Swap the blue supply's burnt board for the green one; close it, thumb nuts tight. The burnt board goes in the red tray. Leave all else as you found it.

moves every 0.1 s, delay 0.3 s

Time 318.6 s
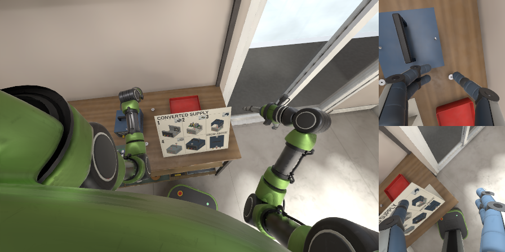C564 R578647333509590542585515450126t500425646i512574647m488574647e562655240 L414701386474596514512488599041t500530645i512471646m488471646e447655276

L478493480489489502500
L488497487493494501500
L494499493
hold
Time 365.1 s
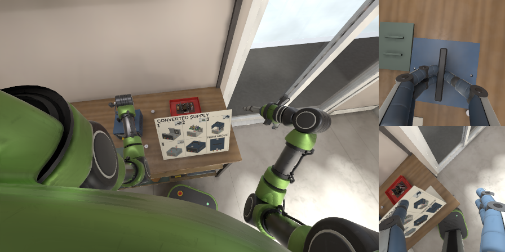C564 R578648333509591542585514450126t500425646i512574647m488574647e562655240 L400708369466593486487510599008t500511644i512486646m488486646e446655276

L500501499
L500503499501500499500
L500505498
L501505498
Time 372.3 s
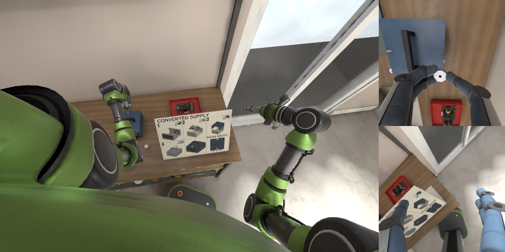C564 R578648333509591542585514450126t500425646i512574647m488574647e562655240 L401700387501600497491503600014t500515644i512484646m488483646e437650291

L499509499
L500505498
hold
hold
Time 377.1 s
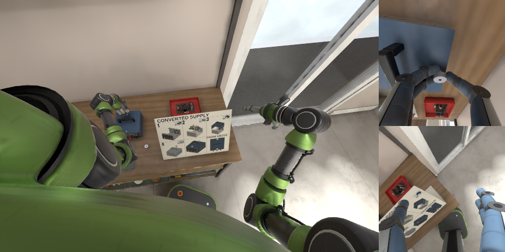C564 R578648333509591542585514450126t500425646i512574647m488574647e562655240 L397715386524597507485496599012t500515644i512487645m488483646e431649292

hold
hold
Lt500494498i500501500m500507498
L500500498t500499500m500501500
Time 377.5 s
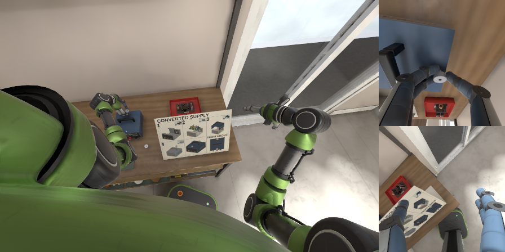C564 R578648333509591542585514450126t500425646i512574647m488574647e562655240 L397715386524597507485496599012t500514644i512487645m488483646e431649292

L500501498t500501500i500499500m500499500
Lt500502500i500497500m500498500
Lt500503499i500495500m500497499
Lt500506500i500490501m500494500
Lt500507501i500488502
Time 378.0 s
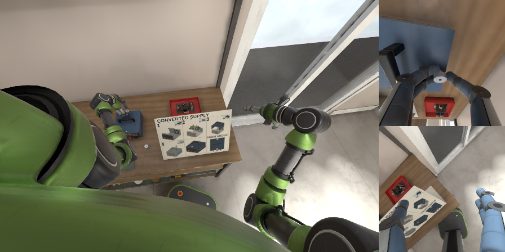C564 R578648333509591542585514450126t500425646i512574647m488574647e562655240 L397715386524597507485496599014t500516644i512487645m488482647e431649292

Li500486502m500497500
Li500487503m500499500
Li500488503
Li500489503
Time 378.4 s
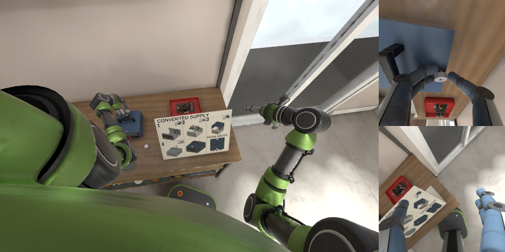C564 R578648333509591542585514450126t500425646i512574647m488574647e562655240 L397715386524597507485496599026t500522645i512482644m488477646e431649292

Lt500501500
L502501498i500490503
hold
L502501497
L502500497
L502499497
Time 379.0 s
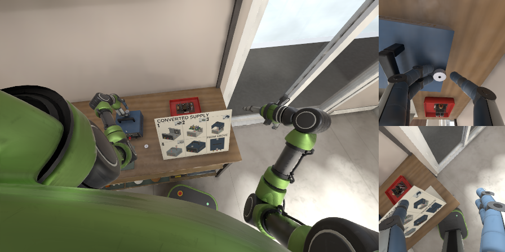C564 R578648333509591542585514450126t500425646i512574647m488574647e562655240 L397715386524597507485496599032t500525645i512475646m488476646e431649292

Li500493502
L501500498i500495502
hold
Li500498501
hold
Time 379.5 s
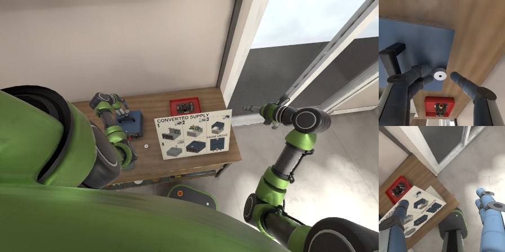C564 R578648333509591542585514450126t500425646i512574647m488574647e562655240 L397714386524597507485496599034t500525645i512472648m488476646e432649292

L501501499500500500500t500498500i500502500m500502500
L501500499498499502500i500504499
L502499499497499505500t500494499i500508498m500505499
L502498499494498509500t500489497i500512497m500508498
L503497500492498513500t500488496i500512497m500509498
L503497500491497514500t500503501i500499500m500498501
L503498499492497513500t500507503i500496502m500495502
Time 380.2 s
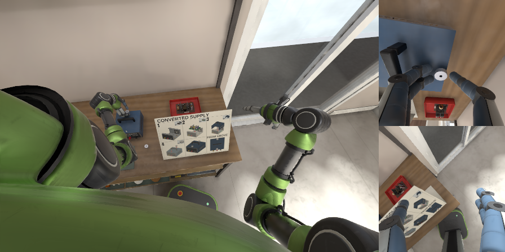C564 R578648333509591542585514450126t500425646i512574647m488574647e562655240 L397714386522597506484498599029t500523645i512475647m488478646e432649292

L502498499494498510500t500508503i500494502m500494502
L502499499496499507500t500504501i500497501m500497501
Lt500501500i500499500m500499500
L500499499499500502500
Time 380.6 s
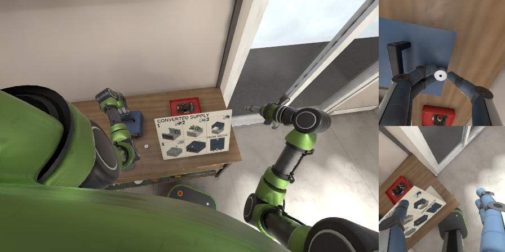C564 R578648333509591541585514450126t500425646i512574647m488574647e562655240 L397714386507600496481505598025t500521645i512480646m488480646e435649293

Lt500499500
hold
hold
hold
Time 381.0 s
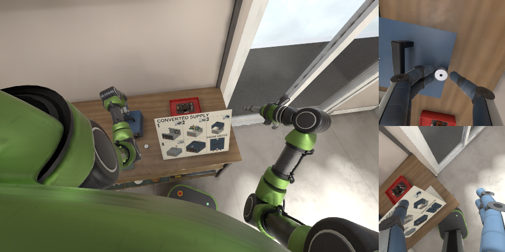C564 R578648333509591542585514450126t500425646i512574647m488574647e562655240 L397714386502600493480507598029t500524646i512478647m488478647e436649294

hold
L501499499
L501500499
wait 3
L501499499t500497500i500503500m500503500
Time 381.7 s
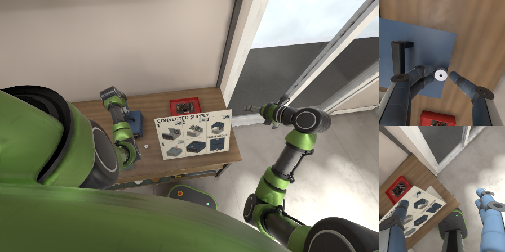C564 R578648333509591542585514450126t500425646i512574647m488574647e562655240 L397714386502600493480507598028t500523646i512478647m488478647e436649294

L501499500500501501500t500494500i500505500m500506500
L501499500500502501500i500505500
L501499500500503500500t500495500i500505500m500506500
L501499499500504500500t500496499i500503499m500503499
L500499499500509500500t500491496i500508497m500506497
L501500498500527500500t500486493i500512495m500510495
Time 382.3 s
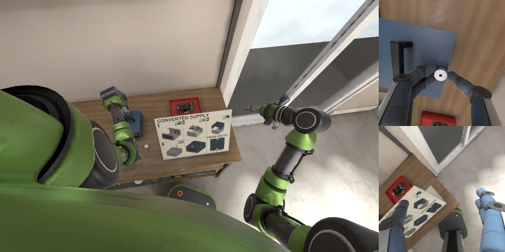C564 R578648333509591542585514450126t500425646i512574647m488574647e562655240 L398714386501600493482507598019t500518646i512482647m488483647e436649294

L501500498500547500500m500510496
L502500498500563500500t500485494i500512496m500511497
L502499498500573500500t500483493i500513495m500511496
L501499498501577499500t500481492i500515495m500513496
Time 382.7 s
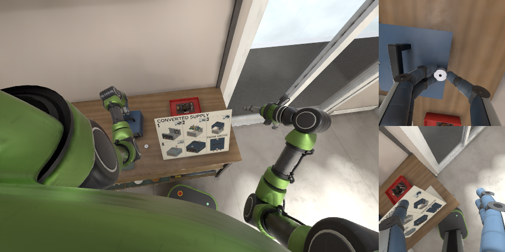C564 R578648333509591541585514450126t500425646i512574647m488574647e562655240 L398715386500600492499508600014t500516645i512484646m488485646e434649295

L501499498501579498500t500480491i500516494m500513495
L500499498500579498500
L500499498500579498500
L500498498500579499500
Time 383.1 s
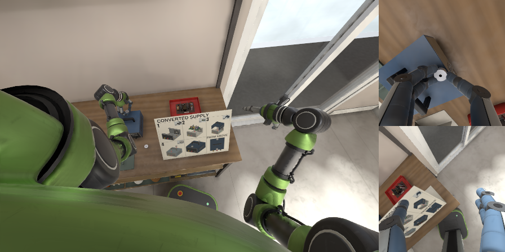C564 R578648333509591542585515450126t500425646i512574647m488574647e562655240 L398715385494600494571509570013t500515644i512484646m488486646e428644302

L499498499500579499500
L499498499499579499500
L499498499499579499500
L499498499499579499500
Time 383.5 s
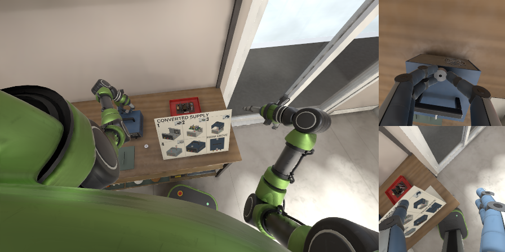C564 R578648333509590542585515450126t500425646i512574647m488574647e562655240 L398715385492600500600508500013t500515644i512484646m488486646e424638311

L499498500499579500500
L499498500499579501500
L499498500499580501500
L500498500499580501500
